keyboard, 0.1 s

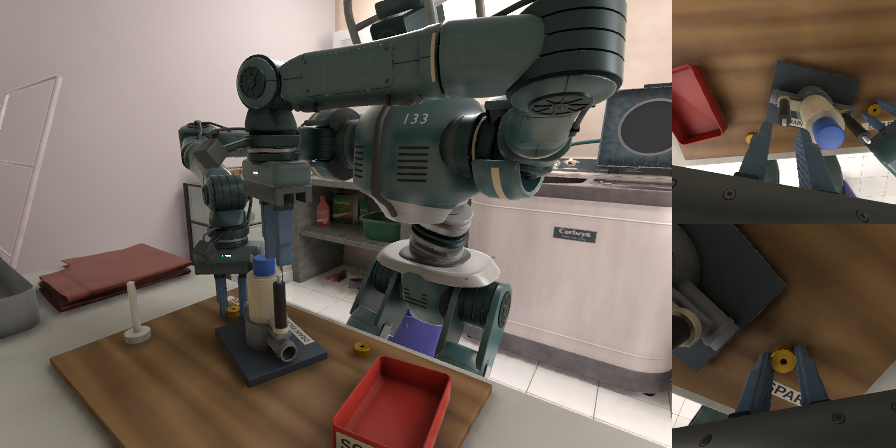R -185 297 608, 0 100 -1, -100 0 -6, 23. L -77 147 463, 1 100 1, -54 0 84, 25. Base. Camera 1125, 0 23 97, 100 0 0

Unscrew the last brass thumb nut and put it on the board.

R> x23 L> a1 f8
